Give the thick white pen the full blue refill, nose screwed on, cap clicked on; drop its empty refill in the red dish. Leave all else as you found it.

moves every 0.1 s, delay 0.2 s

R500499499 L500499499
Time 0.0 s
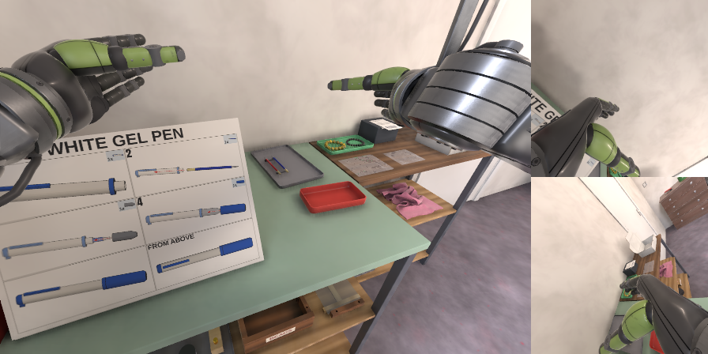C533 R542517353451516586587511548096t515488623i521606624m504606625r487607622l472604602e609541299 L467502330575487565566505425096t515512623i521394624m504394625r487393622l472396602e387553277 E490533

hold
Ri501500500r500489501l500498501
Ri502500500m501500500r500458494l502476507
Rm502500500r502437467l506446496
Rm502500500r503451448l507440468
Ri501500500r502479458l505464455
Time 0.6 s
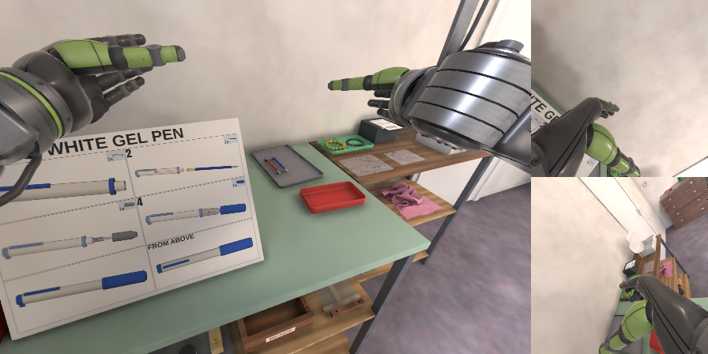C533 R542517353451516586587511548096t515488623i523605624m505606625r488560612l474575609e609541299 L467502330575487565566504425096t515512623i521394624m504394625r487393622l472396602e387553277 E490533

Rl501490466
hold
Rr500500498l500502495
Rr500500498l500501497 Lm500502500
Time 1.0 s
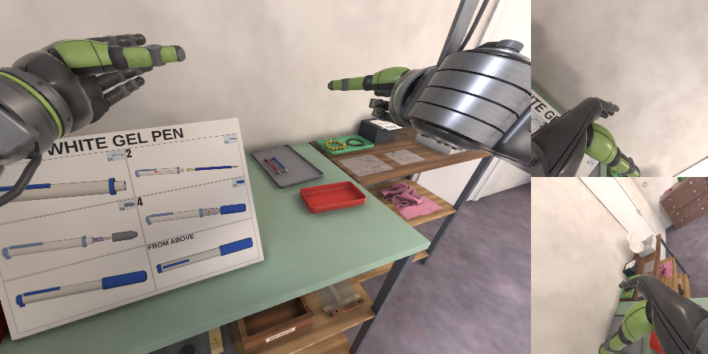C533 R542517353451517586587511548096t515488623i524605624m506606625r490539570l478538563e609541299 L467502330575487565566504425096t515512623i521394624m504394625r487393622l472396602e387553277 E490533

Rr500500498l501500498 Li498500500m500519499r500511501l500502501
Rr500500498 Li496500500m500544485r500542494l502524507
Li495500500m502554462r502563467l506554496
Lm502539457r503549448l507560468
Rr500501499 Li498500500m502516471r502521458l505536455
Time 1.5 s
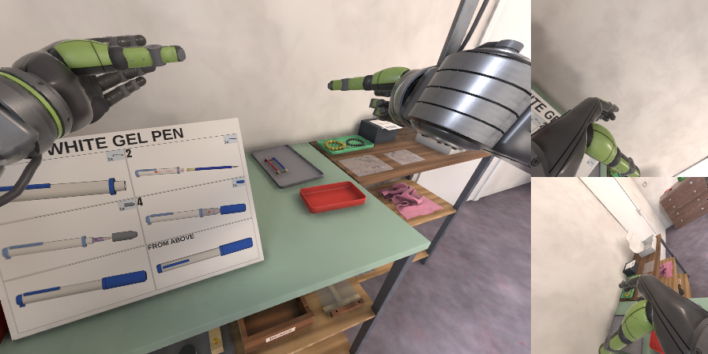C533 R542517353451516586587511548096t515488623i524605624m506606625r490539568l479539560e609541299 L467502330575487565566504425085t515512623i518395624m504430616r487425619l473413608e387553277 E490533

Ll501510466
Lm500501494
Lm500500495r500500498l500498496
R499497499 L499498499r500500498l500499497
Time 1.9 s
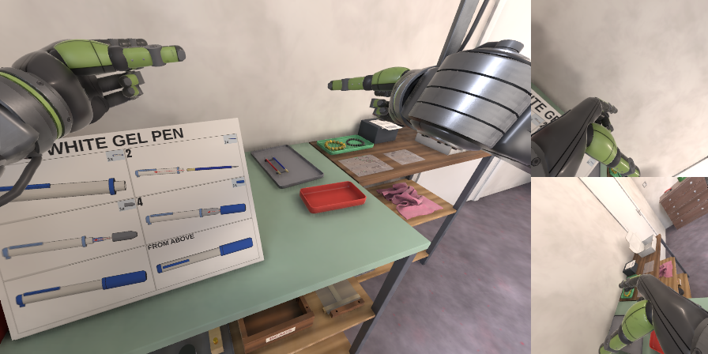C533 R542517353451516586587511548096t515488623i524605624m506606625r490540567l479539560e609541299 L467502330575487565566504425072t515512623i515395624m506456579r490461570l478462564e387553277 E490533

R499493499e500494500 L499493499r500500498l501500498e500494500
R500487499e500488500 L500487499r500500498e500488500
R500481499e501482500 L500481498e500482500
R500477499e500478500 L500478499e500478500
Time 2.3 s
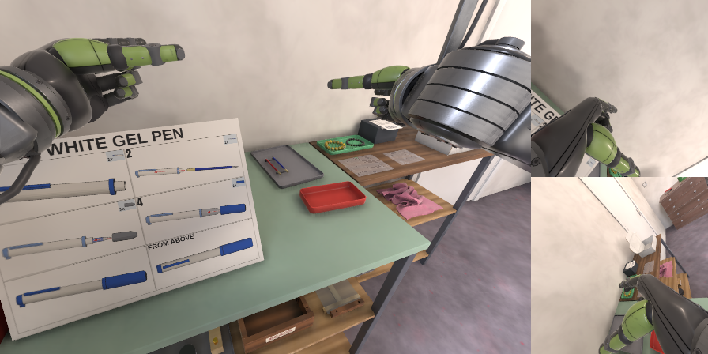C533 R542516353451517586587511548096t515488623i524605624m506606625r490540567l479539560e609540299 L467502330575487565566504425072t515512623i515394624m506456574r490461568l479461560e387552277 E490533

R500473499e499476500 L500473499r500499499e501475500
R500474499e499478501 L500474499e501477501
R500477499e499479501 L500477498e500479500
R499477499e500478500 L499477499e500478500
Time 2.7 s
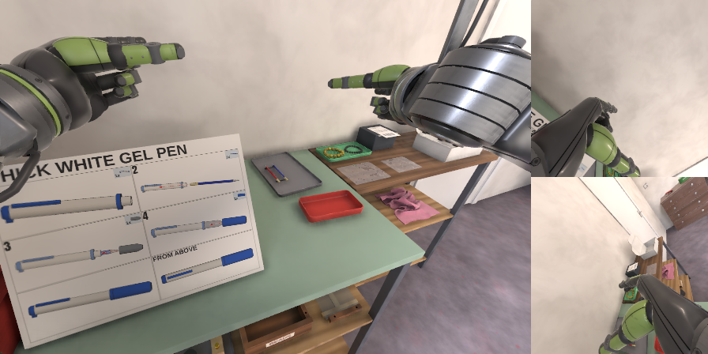C533 R542515353451517586587511548096t515488623i524605624m506606625r490540567l479539560e609539299 L467501330575487565566505425072t515512623i515394624m506456574r490460567l479461560e387551278 E490533

R499478498e500479500 L499478499e500480500
R499479498e500480500 L500479498e500480500
R500480499e500481500 L500480498e500481500
R500479499e500480500 L500479499e500480500
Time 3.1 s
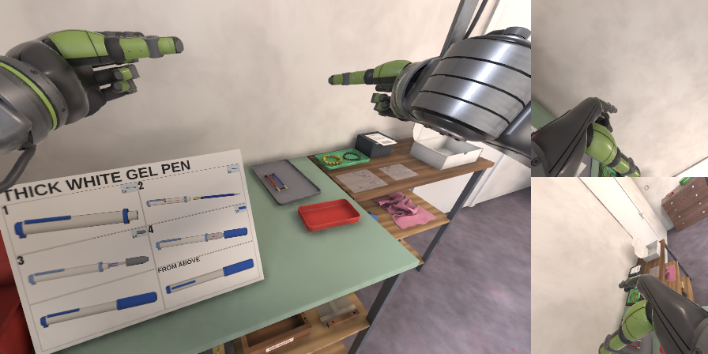C533 R542515352451517586587511548096t515488623i524605624m506606625r490540567l479539560e609539299 L467500330575487565566504425072t515512623i515394624m506456574r490460567l479461560e387551278 E490533

R500478499e500480500 L500478499e500479500
R500479498e500481500 L500480498e500481500
R500482498e500482500 L499482498e499483499
R499480498e500480500 L499480498e499481499
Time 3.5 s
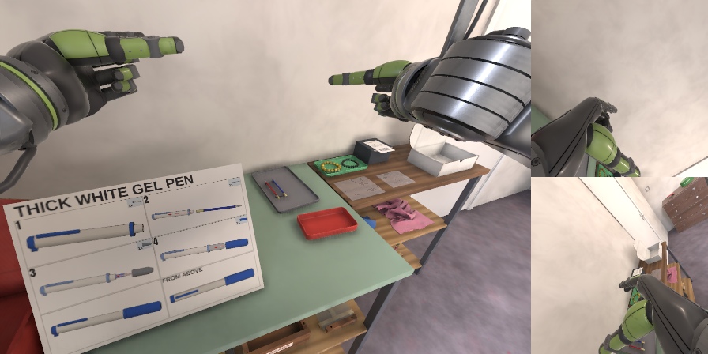C533 R542515353451517586587511547096t515488623i524605624m506606625r490540567l479539560e609539299 L467500330575487565566505425072t515512623i515394624m506456574r490460567l479461560e387551278 E490533

R499479499e500480500 L499479499e500480500
R500479499e500481500 L500480499e500481500
R500480499e500481500 L500480499e500481500
R500481499e501481500 L500481498e500481500
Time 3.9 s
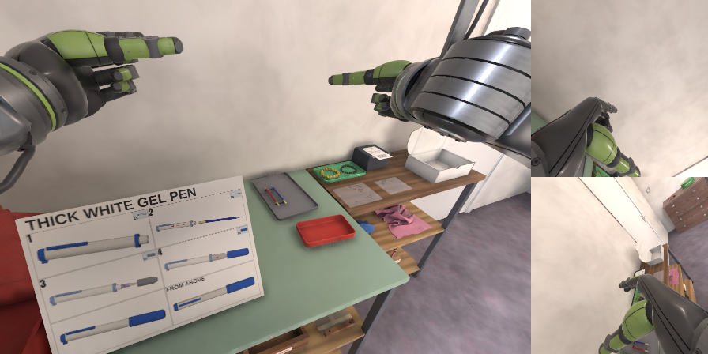C533 R542515352451517586587511548096t515488623i524605624m506606625r490540567l479539560e609539299 L467500330575487565566504425072t515512623i515394624m506456574r490460567l479461560e387551277 E490533

R500484498e502482499 L500484498e499483499
R500489498e502487499 L500489498e499488499
L500495499
hold
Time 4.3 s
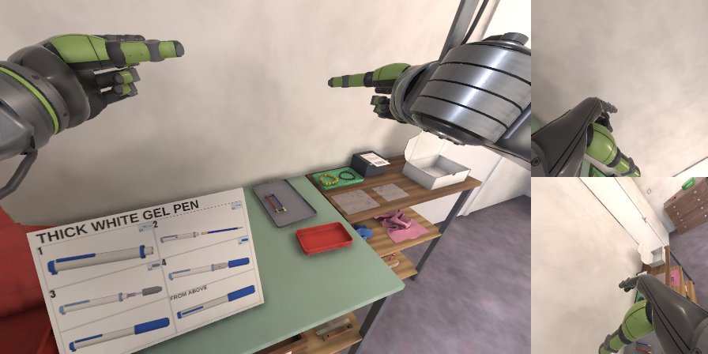C533 R542517352451516586587511548096t515488623i524605624m506606625r490540567l479539560e609540299 L467502330575487565566505425072t515512623i515394624m506456574r490460567l479461560e387553277 E490533

hold
hold
hold
hold
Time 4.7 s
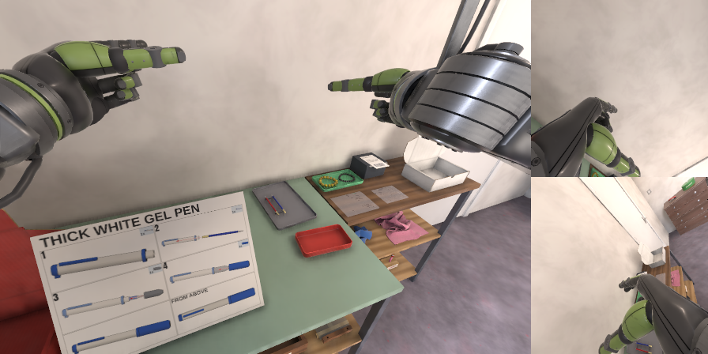C534 R542517352451517586587511548096t515488623i524605624m506606625r490540567l479539560e609541299 L467503330575487565566504425072t515512623i515394624m506456574r490460567l479461560e387553277 E490533

B501496499
B502488498
B504479498
B506470497
R506500501 B507462495
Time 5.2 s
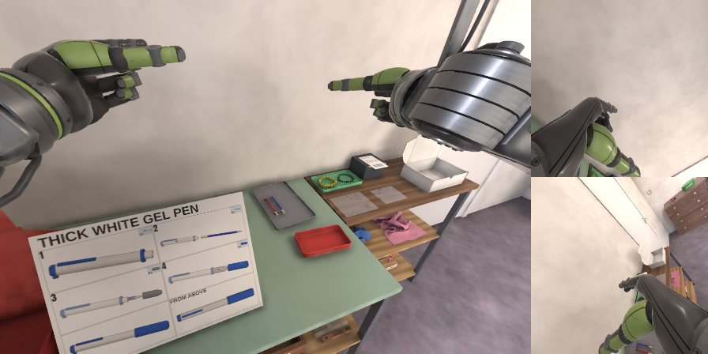C533 R542517352451517586587510548096t515488623i524605624m506606625r490540567l479539560e612541300 L467503330575487565566504425072t515512623i515394624m506456574r490460567l479461560e390553278 E490533

B508456494
B510450494
B511445494
B511442493
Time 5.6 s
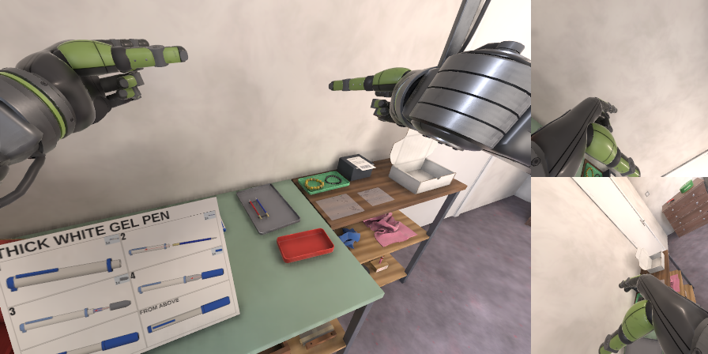C533 R542517353451517586587511547096t515488623i524605624m506606625r490540567l479539560e613541300 L468502330575487565566505425072t515512623i515394624m506456574r490460567l479461560e390553279 E490533

R502499499 B511439492
B512437492
B512438492
B511440492
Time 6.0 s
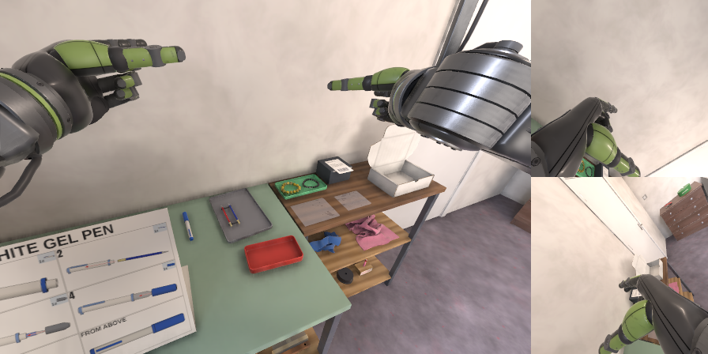C534 R542517352451517586587511547096t515488623i524605624m506606625r490540567l479539560e613541300 L467503330575487565566504425072t515512623i515394624m506456574r490460567l479461560e391553279 E490533

B510442493
L497498497 B510445494
B510450494
B509457494
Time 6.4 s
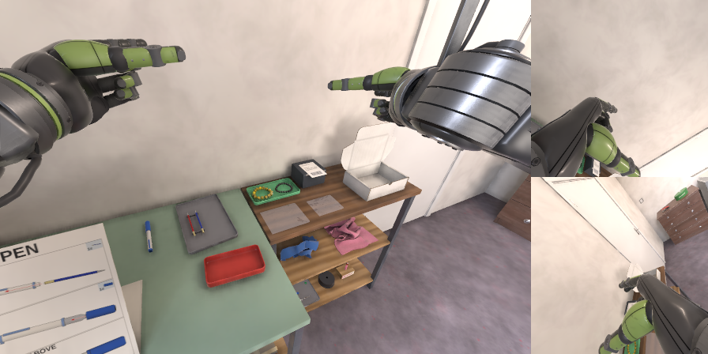C534 R542517352451517586587511548096t515488623i524605624m506606625r490540567l479539560e612541299 L467502330575487565566504425072t515512623i515394624m506456574r490460567l479461560e389553278 E490533

B507464495
B505471497
B504480498
B502489498
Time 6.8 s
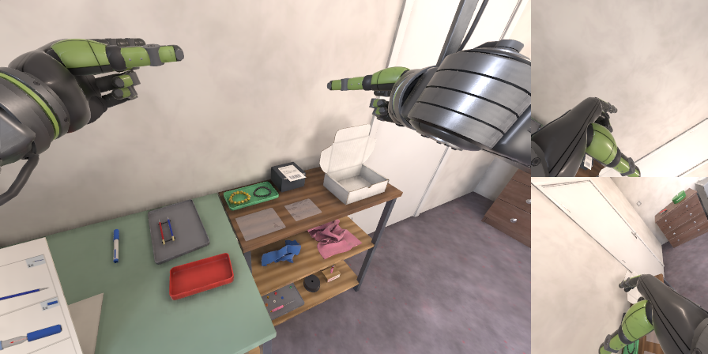C534 R541517352451517586587511548096t515488623i524605624m506606625r490540567l479539560e609541299 L467502329575487565566504425072t515512623i515394624m506456574r490460567l479461560e387553276 E490533

B501494499
B503487499
B507474497
B509465495
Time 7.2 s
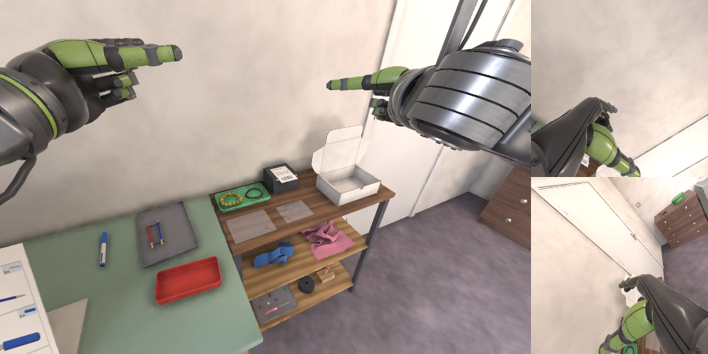C533 R541517352451516586587511548096t515488623i524605624m506606625r490540567l479539560e610541299 L467502329575487565566504425072t515512623i515394624m506456574r490460567l479461560e388553277 E490533

B508465495
B506473497
hold
hold
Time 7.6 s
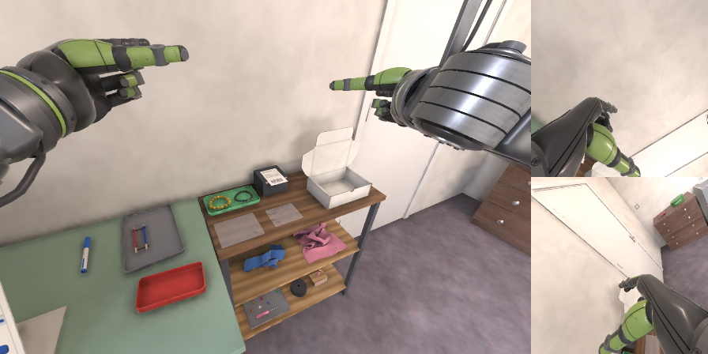C534 R542518353451517586587512547096t515488623i524605624m506606625r490540567l479539560e609541298 L468502330575488565566505425072t515512623i515394624m506456574r490460567l479461560e387553277 E490533

hold
hold
hold
hold
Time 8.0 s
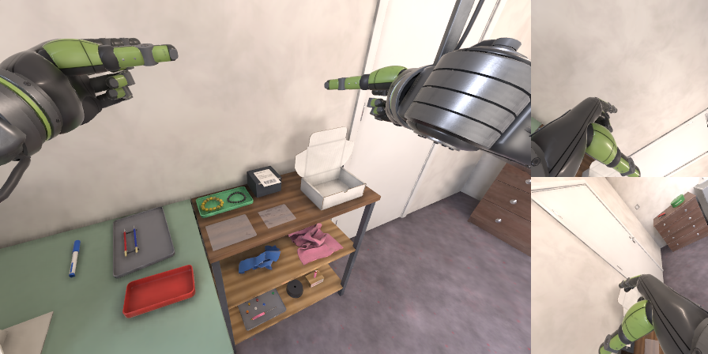C533 R540516352451517586587510548096t515488623i524605624m506606625r490540567l479539560e610541300 L466502329574486565567504425072t515512623i515394624m506456574r490460567l479461560e387554277 E490533

hold
hold
hold
hold
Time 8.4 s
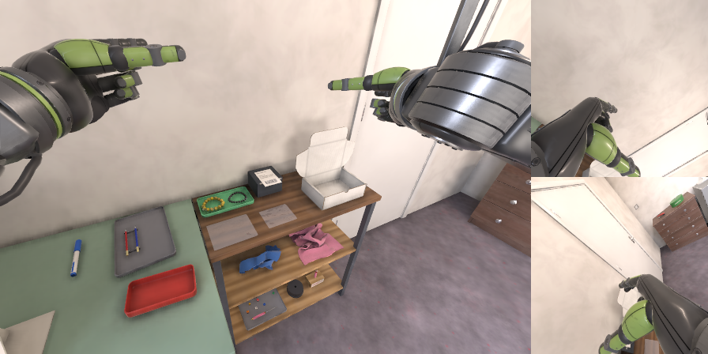C534 R542517352451517586587511547096t515488623i524605624m506606625r490540567l479539560e608541298 L467502330575487565566505425072t515512623i515394624m506456574r490460567l479461560e386553277 E490533

L499499499
L502500501499501498500
L505500504497504495500
L508500508494508490500e502502502
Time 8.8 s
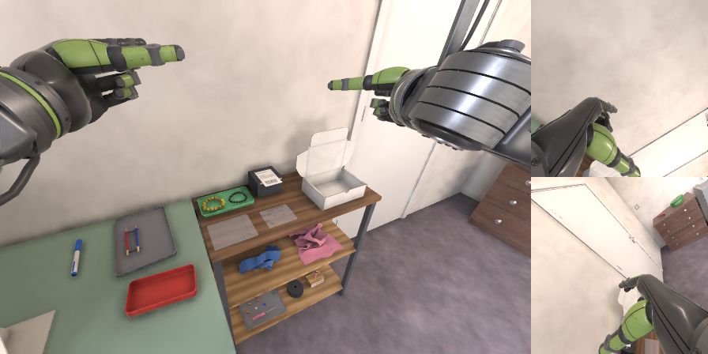C533 R542517352451516586587511548096t515488623i524605624m506606625r490540567l479539560e609541299 L467502330575487565566504425072t515512623i515394624m506456574r490460567l479461560e387554277 E490533

R500499499 L511501513491512484500e502504503
L512501517488515478500e504507505
L513500520484518473500e506511507
L513499523481521467500e507512507
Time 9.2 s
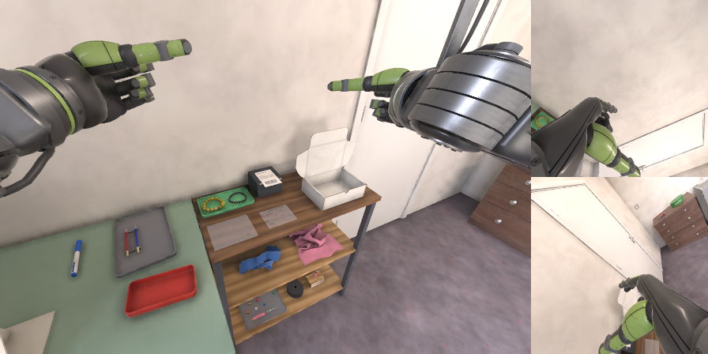C533 R542517352451516586587511548096t515488623i524605624m506606625r490540567l479539560e609541299 L471503334580479556554484417072t515512623i515394624m506456574r490460567l479461560e389556279 E490533

L511496526478522460500e509512508
L506494529475522454500e508512507
L499492532473523449500e509515507
L490492536471523445500e510517507
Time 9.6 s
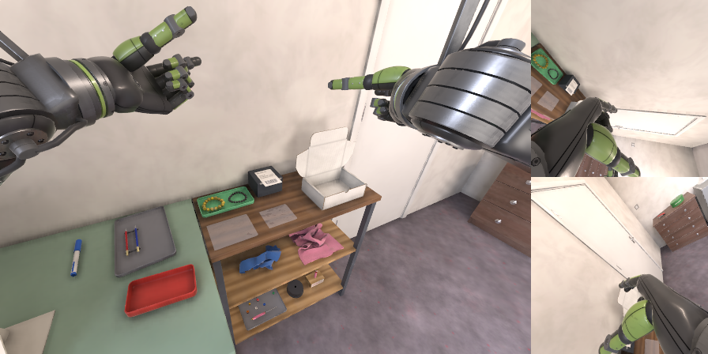C534 R542517352451516586587511548096t515488623i524605624m506606625r490540567l479539560e609541299 L477501345576451542507442419072t515512623i515394624m506456574r490460567l479461560e392560282 E490533

L480493540470521441500e511518507
L470495544471519439500e512518507
L461501547473518438500e512518506
L452509550474516437500e512518505
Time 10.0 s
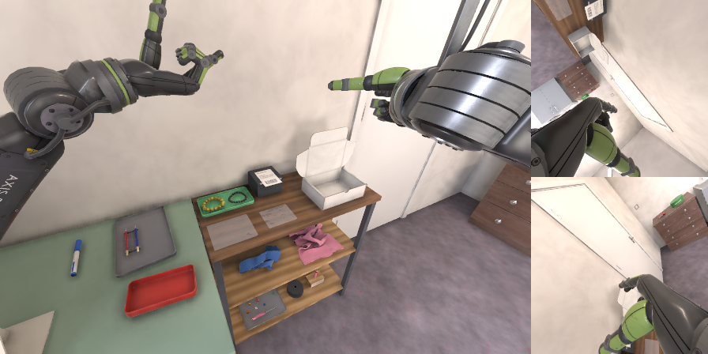C534 R542517352451517586587511547096t515488623i524605624m506606625r490540567l479539560e609541298 L470496362535422552431441458072t515512623i515394624m506456574r490460567l479461560e397568285 E490533

L446517549477513438500e513518505
L443526546481510441500e513518504
L442533541484507445500e512516503
L445538536487504450500e511514503
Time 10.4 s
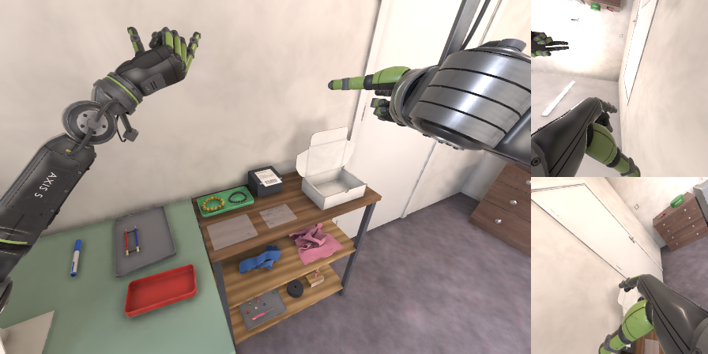C534 R542517352451517586587511548096t515488623i524605624m506606625r490540567l479539560e609541298 L447502385482440578402515488072t515512623i515394624m506456574r490460567l479461560e402575287 E490533

L450540529490501456500e510512502
L459538521493499464500e509510502
L467531514495498472500e507508501
L477524509497498480500e505505501
